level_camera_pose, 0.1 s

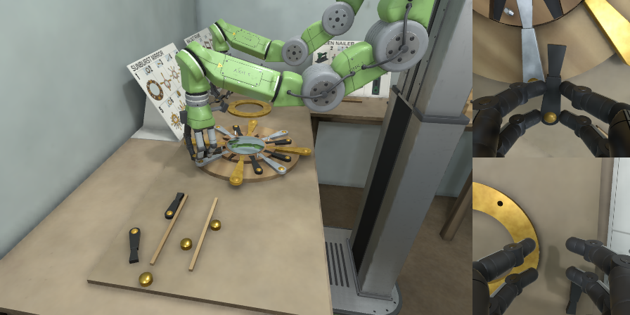R -60 419 1220, 0 100 -1, -98 1 21, 31, tips 19 -23 146, 18 23 146, -18 24 147, -18 -23 146. L -101 416 708, -1 100 -1, 52 0 -86, 12, tips 18 15 145, 18 -13 144, -18 -18 146, -18 16 146. Base. Camera 1304, 0 52 85, 100 0 0
R485605555500600499402501521031t500500500i500500500m500500500r500500500 L475604427499600499552500414012t500500500i500500500m500500500r500500500 B500500500

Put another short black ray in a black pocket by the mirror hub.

R481607569500600500405500530031 L475604441500600500534500406000t500486494i500519491m500525488r500477489
